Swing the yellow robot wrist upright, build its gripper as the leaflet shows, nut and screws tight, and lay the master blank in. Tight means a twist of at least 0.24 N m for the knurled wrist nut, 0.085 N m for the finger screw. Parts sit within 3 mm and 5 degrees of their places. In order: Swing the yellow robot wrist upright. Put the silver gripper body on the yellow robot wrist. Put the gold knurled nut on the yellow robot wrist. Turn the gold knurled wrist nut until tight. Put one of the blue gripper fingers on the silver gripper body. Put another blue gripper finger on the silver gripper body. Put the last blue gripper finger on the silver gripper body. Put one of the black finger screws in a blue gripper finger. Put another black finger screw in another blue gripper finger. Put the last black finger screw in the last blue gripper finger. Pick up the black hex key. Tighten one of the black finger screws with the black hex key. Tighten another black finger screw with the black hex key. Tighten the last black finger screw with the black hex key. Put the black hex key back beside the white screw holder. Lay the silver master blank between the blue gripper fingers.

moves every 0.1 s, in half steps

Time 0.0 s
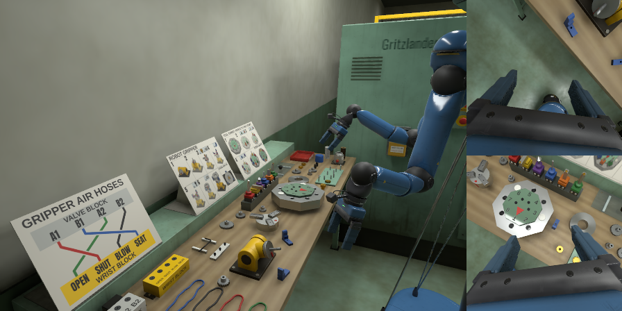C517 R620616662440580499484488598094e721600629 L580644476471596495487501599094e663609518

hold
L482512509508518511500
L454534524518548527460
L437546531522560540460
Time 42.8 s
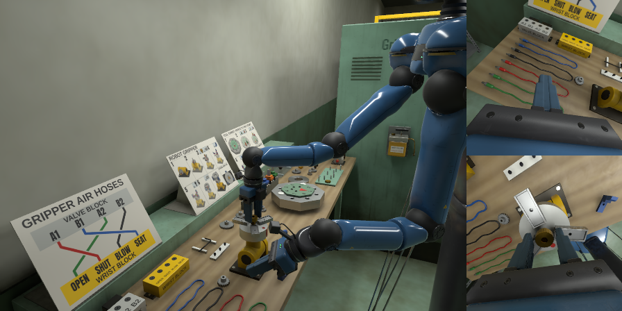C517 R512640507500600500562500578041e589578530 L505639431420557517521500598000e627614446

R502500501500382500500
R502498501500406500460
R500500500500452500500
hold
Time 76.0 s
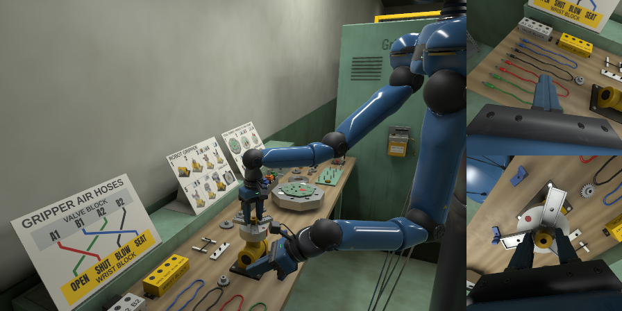C517 R512641507499600500415500447041e589578530 L505639431420557517521500598000e627614445

R502500501500434500500
R500500500500436500500
R501500498500460500500
hold
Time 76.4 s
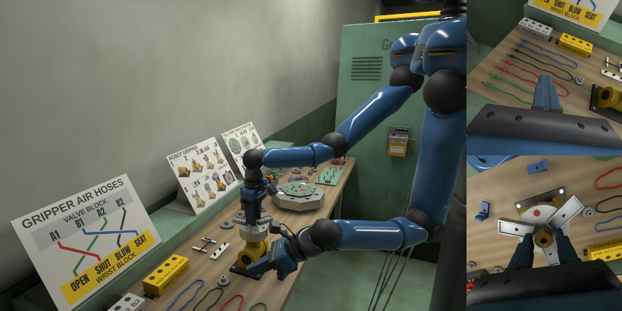C517 R513642507499600500444500417041e589578530 L505639431420557517521500598000e627614446

hold
R499498502500500500460
hold
hold
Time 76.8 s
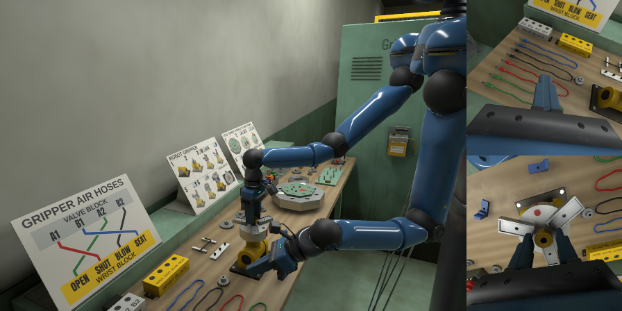C517 R512642507499600500445500417041e589578530 L505639431420557517521500598000e627614446

hold
R499500497
hold
hold
hold
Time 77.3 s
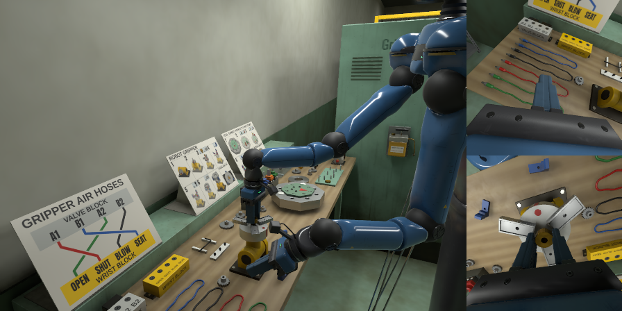C517 R513642507499600500445500417031e589578530 L505639431420557517521500598000e627614446

R499500497500516500500
R499500497500532500500
R499500497499538502500
R499500497499538502500
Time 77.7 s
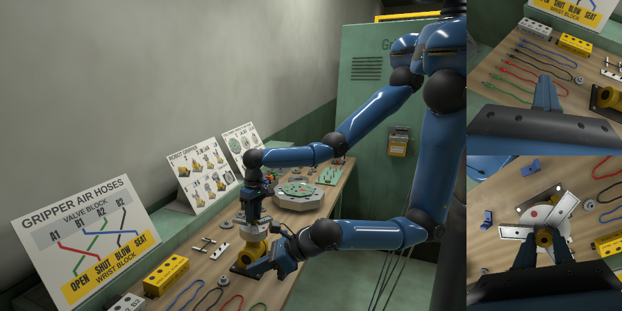C517 R513642507499600500428500430031e589578530 L505639431420557517521500598000e627614446

R499500497498538499500
R499500497498538499500
R499500497499530502500
R500500500500486500500
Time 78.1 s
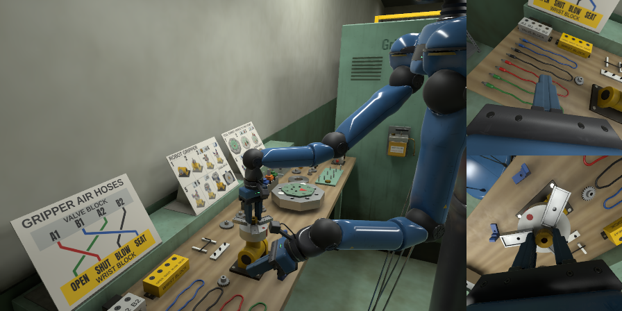C517 R513642507499600500416500445032e589578530 L505639431420557517521500598000e627614446

hold
hold
hold
hold
R500500500500550500500
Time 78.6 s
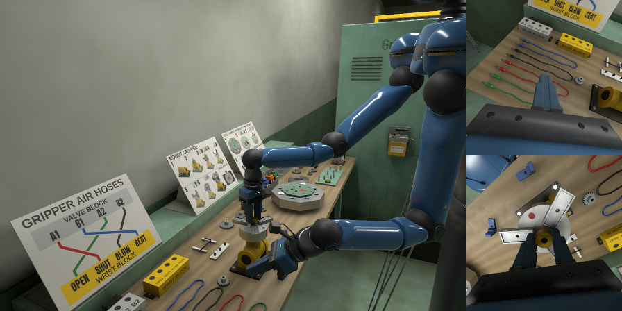C517 R513642507500600500419500441031e589578530 L505639431420557517521500598000e627614445

R500500500500598500500
R500500500500614500500
R500500500499608502500
R500500500500568500500
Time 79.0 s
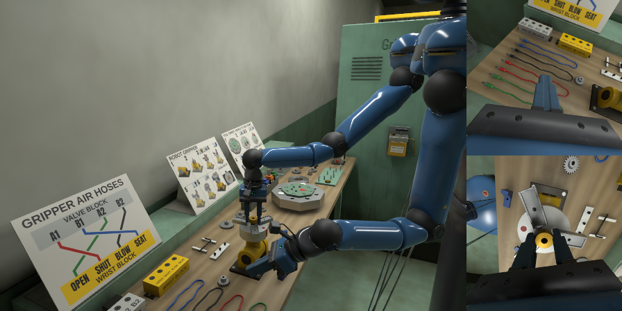C517 R512642507500600500401500516032e589578530 L505639431420557517521500598000e627614446

R500500500500524500514
R500500500500504500510
hold
hold
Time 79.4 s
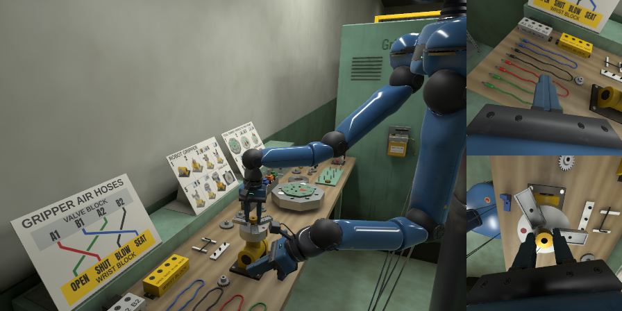C517 R512642507500600500402500520039e589578530 L505639431420557517521500598000e627614446

hold
hold
hold
hold
R502484501
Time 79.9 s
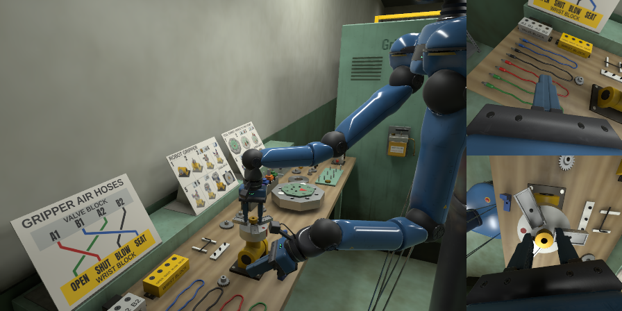C517 R512641507500600500402500520042e589578530 L505639431420557517521500598000e627614446

R502468501
R500452500
R505444503499502502500
R524472523489506503500
